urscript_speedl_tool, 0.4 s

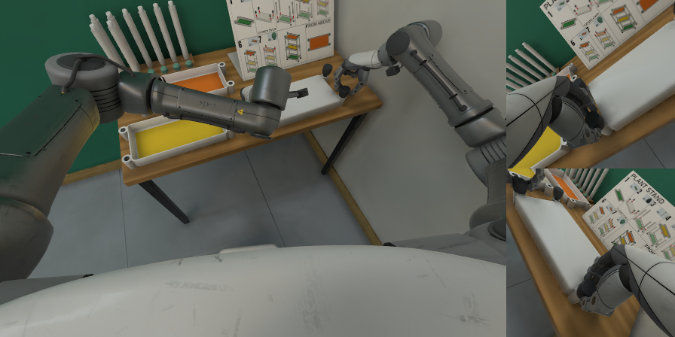R 318 520 594, 0 100 0, -77 0 64, 29, tips 15 27 134, 26 73 136, 7 72 135, -10 44 71. L 15 520 468, 1 100 0, 35 0 -94, 28, tips 15 -27 134, 26 -72 135, 7 -72 134, -10 -43 71. Base. Head -6 61. Camera 589, 0 88 48, 100 0 0

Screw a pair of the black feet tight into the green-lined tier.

speedl(in_tool([0.000, -0.002, 0.001, 0.02, 0.01, 1.47]), a=5) # right
rq_move(228) # right
set_thumb([0.004, 0.039, -0.011]) # right
set_index([-0.002, -0.023, -0.006]) # right
set_middle([-0.003, -0.024, -0.007]) # right
set_ring([0.000, 0.000, -0.011]) # right
speedl(in_tool([-0.001, -0.001, 0.001, -0.01, 0.00, 1.46]), a=5) # left
rq_move(225) # left
set_thumb([0.001, -0.016, -0.004]) # left
set_index([-0.001, 0.006, -0.002]) # left
set_middle([0.000, 0.008, -0.002]) # left
set_ring([0.000, 0.000, -0.009]) # left
set_base([0.000, 0.000, 0.000])
set_head([0.00, 0.00])
